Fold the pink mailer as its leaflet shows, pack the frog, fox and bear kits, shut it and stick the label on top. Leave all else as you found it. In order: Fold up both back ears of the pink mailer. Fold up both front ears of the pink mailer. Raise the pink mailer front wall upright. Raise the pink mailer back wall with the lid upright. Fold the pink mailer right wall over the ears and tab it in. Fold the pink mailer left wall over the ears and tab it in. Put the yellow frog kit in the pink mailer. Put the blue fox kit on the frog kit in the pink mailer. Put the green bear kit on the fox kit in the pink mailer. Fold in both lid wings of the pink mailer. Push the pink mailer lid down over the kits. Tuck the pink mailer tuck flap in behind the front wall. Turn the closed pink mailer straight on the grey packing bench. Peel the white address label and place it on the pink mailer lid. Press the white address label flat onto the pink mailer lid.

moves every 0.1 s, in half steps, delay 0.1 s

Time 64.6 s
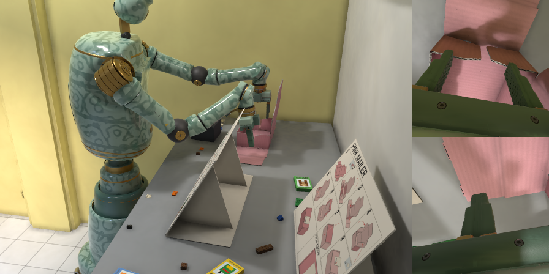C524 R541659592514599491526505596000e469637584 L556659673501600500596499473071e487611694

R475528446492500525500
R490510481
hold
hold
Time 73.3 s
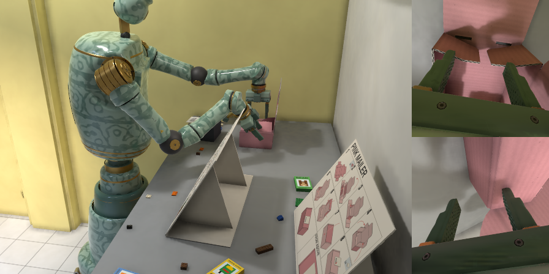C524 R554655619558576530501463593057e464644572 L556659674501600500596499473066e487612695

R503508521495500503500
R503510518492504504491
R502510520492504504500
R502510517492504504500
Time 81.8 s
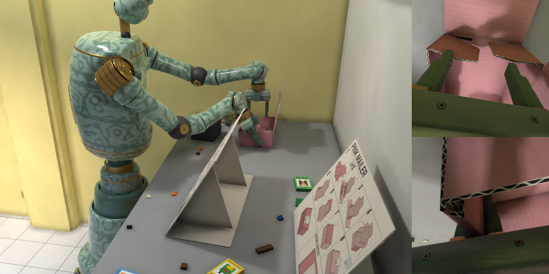C524 R555669624552585489520500598009e470635587 L556658675501600500596498474071e486613696

R500522500
R500528500
hold
R498530499
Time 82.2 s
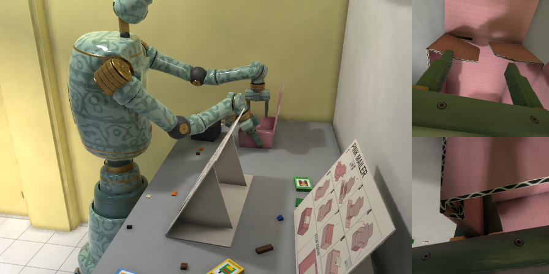C524 R555670624552585490520500598009e470635587 L555658675502600500596498474071e486613696

hold
hold
R498534499500500500510
R500538497499500502505
hold
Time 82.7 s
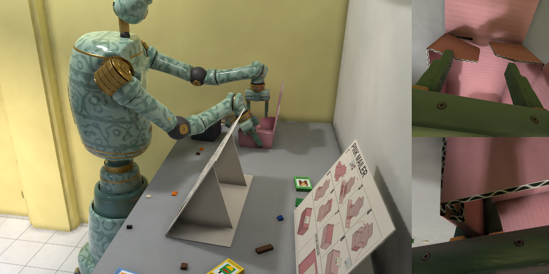C524 R555670624553584490520500598010e470635586 L555658675502600500596498474071e486613696

hold
hold
R503526497498500496500
hold
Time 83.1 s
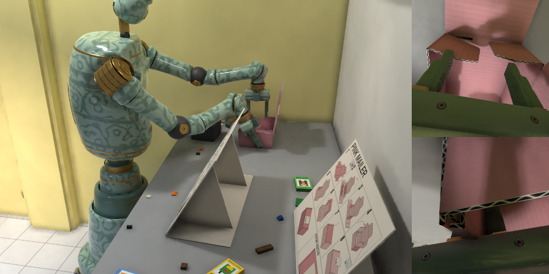C524 R555671624550586490519500598014e470635587 L555658675502600500596498474071e486613696

hold
hold
R504532495 L500512503
R504538495 L500510503
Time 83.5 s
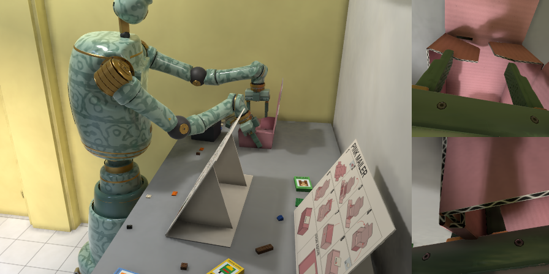C524 R555671624550586491519499598014e470635587 L555658675502600500596498474071e486613696

R502538494
L502510504
hold
hold
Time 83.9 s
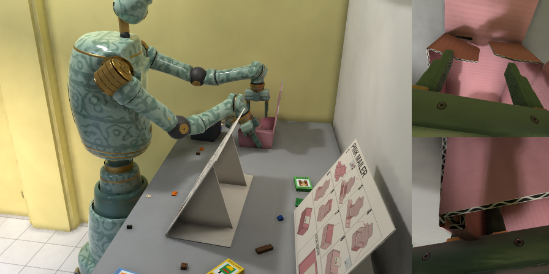C524 R555672624550586491519499598014e470635587 L555658675502600499596497474071e486613697

hold
hold
hold
hold
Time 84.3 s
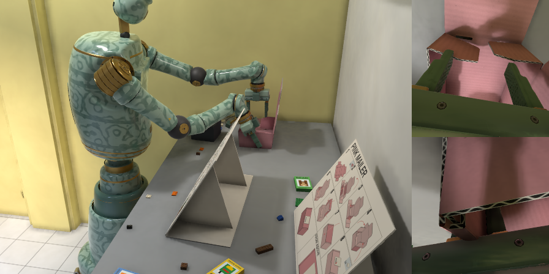C524 R555672624549587491519499598014e470635587 L555658675503600499596497474071e486613697

hold
hold
hold
hold
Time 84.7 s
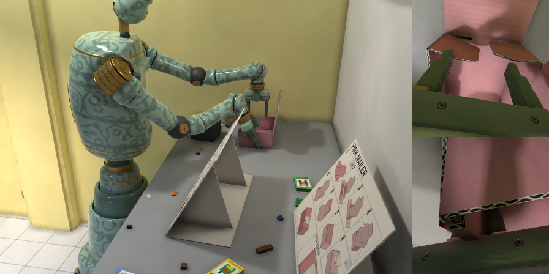C524 R555672624549587491519499598014e470635587 L555658675503600499596497474071e486613697

hold
Le495514491
Le494520482
Le494520479
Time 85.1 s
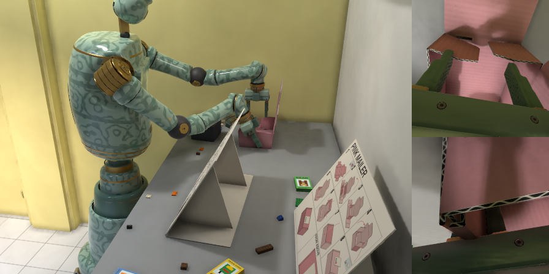C524 R555672624549587491519499598014e470635587 L555658675503600499596497474071e486614696

hold
hold
hold
R505526494 L502496504
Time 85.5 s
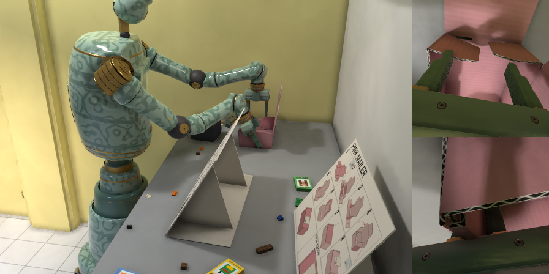C524 R555672624549587491519499598014e470635587 L555658675503600499596497473071e485615693

R504516493 L502480504
R505506494e497508485 L500468503
R505500494 L500468500e504494493
R504500495 L500480500
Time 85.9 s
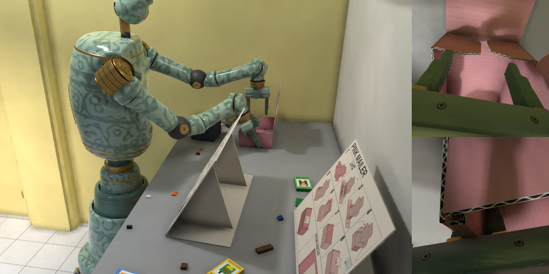C524 R555671624550586491519500598014e470635586 L555654675503600499596497474072e486615693

R503502497
hold
R500504500500500497494
hold
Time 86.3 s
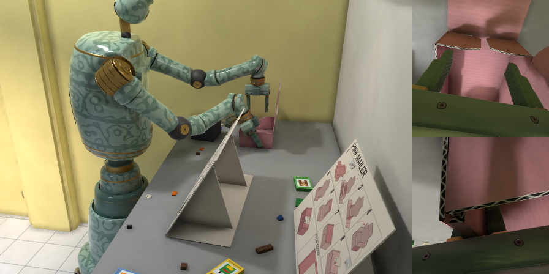C524 R555671624551585490520500598014e470635586 L555652675503600499596497474072e486615692

hold
R498504499498500499497
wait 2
R500504497 L498500499500498500460
R499504489 L497500503500484500460
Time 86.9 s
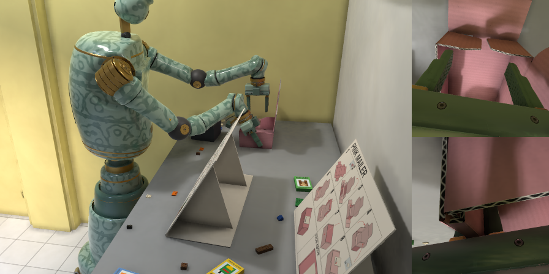C524 R555671624552585490520500598009e470635586 L555652675503600499596497474072e486614692

R499504479498496499500 L498502506498470499460
R499504473 L498502509498464499464
R499504473500496500500 L498502509497464500500
R500504474500496500500 L498502509498464499500
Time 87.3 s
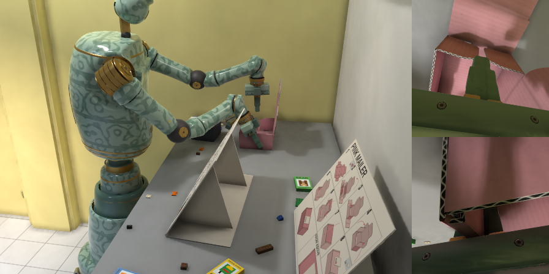C524 R555671620552585491518500598009e469637583 L555652677504600499600496495000e485616693

R500504474498496499500 L498502509498462499500
R499504473498496499500 L498502509498462499500
R500504472 L498502506498464499500
R499504473500496500500 L498502506498464499500
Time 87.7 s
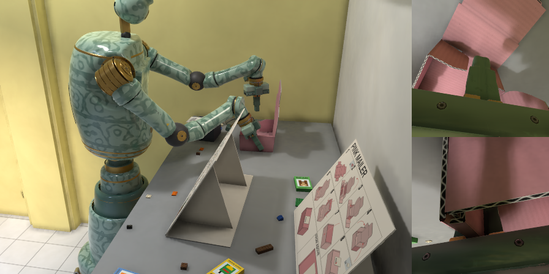C524 R555671614552585492515500599009e468639579 L555653678505600499597495523000e484617693

R499504473498496499500 L498502509498464499500
R499504473498496499500 L498502509500462500500
R500504474500496500500 L499504507499464502500
R500504472498496499500 L499504504497464500500
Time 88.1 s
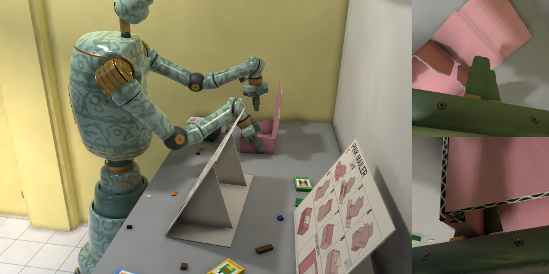C524 R555671609552585494512500599009e467641575 L554653680506600501587495549000e483619693

R499504473498496499500 L498504506498464499500
R499504473498496499500 L497508510498462499500
R502504473500496500500 L498514512498462499500
R502504473500496500500e499504470 L498518512498464499500
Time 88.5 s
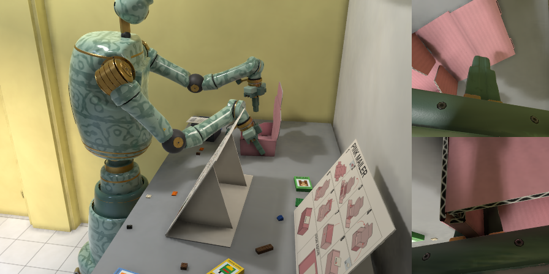C524 R555670604553585495509500600009e466642571 L554655682507600501570495571000e483620693

R499504473498496499500 L497522510498464499500
R499504473498496499500 L497524510498464499500
R499506473 L498522512498464499500
R499506473498496499500 L498522512498464499500
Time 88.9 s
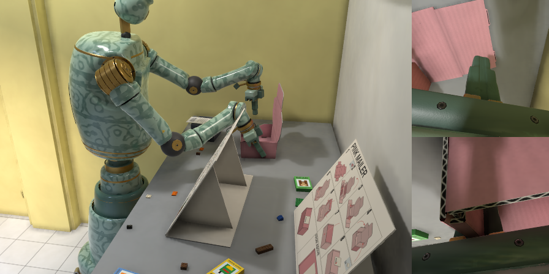C524 R555670599553585497506500600009e466643566 L554659684507600502548495587000e481623693

R499506473498496499500 L498524509498462499500
R500506474501496498500 L498524509498462499500
R502506476500496500500 L498522509498464499500
R500510484498498499500 L497522510498464499500
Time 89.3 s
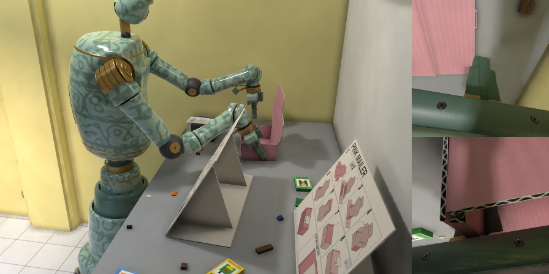C524 R555670594553585498504499600009e465644562 L553665686508600503522495597000e479625693

R498512493 L498522509498466499500
R498514496 L501514506500478500500
hold
hold
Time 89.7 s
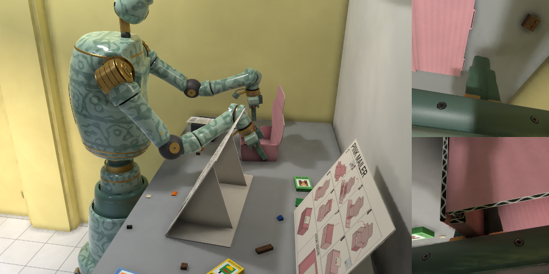C524 R556670593553585499503500600009e465643560 L553668688507600505502495600000e478626693

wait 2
L505520494
L510540490
L508542494
L503530497501500498500
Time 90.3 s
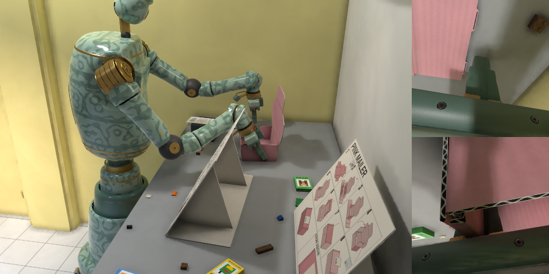C524 R556670593553585498503500600009e465644560 L554673687507600505503495600000e479626693

L500516500
hold
hold
L501502493
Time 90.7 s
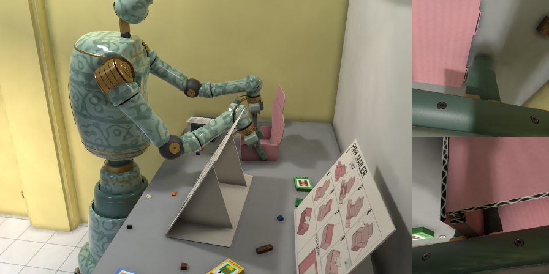C524 R556670593553585498503500600009e465643560 L554676687508600505503494600000e479626693

L500498487
L499498479
L500498482
L500498487
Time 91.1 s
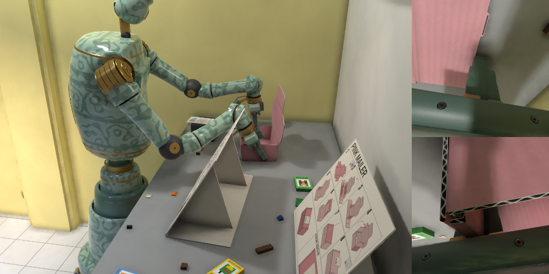C524 R556670592553585498503500600009e465644560 L554676685508600506502494600000e479626692

L500498490496502499500
L502492491482502500500
L502484491467502502500
L500478490460504501500
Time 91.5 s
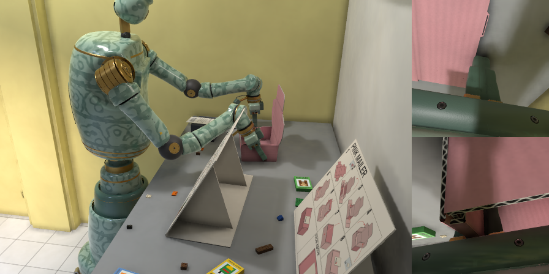C524 R555670592553585498504500600009e465644560 L554675684507600498503502600000e479626692

L502474488462504499500
L501468483474502500500
L500460474
L499460463500500500500
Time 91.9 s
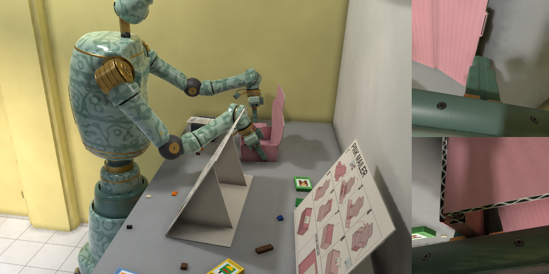C524 R555670592553585498504501600009e465644560 L554669682507597477505523597000e479625695

L498468455506500502500
L499496448500500503500
L500526446489502504500
L500534459487502503500
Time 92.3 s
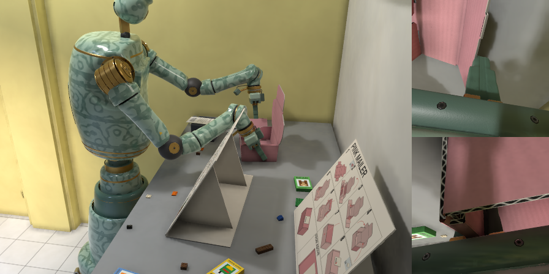C524 R555670592553585498504500600009e465643560 L554665673506597478504522597000e480624690

L500514474489500501500
L499494476
L499478473496500502500
L498466467
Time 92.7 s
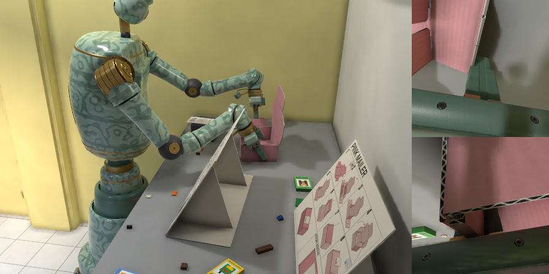C524 R555670592553585498504501600009e465644560 L554666668504596472504527596000e480625688

L500464466
L501478480
hold
hold
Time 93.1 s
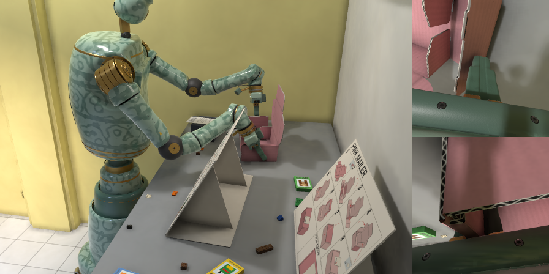C524 R555670592553585498504500600009e465644560 L553660663504596471505528596000e481623685

L500500500
hold
hold
L500520510
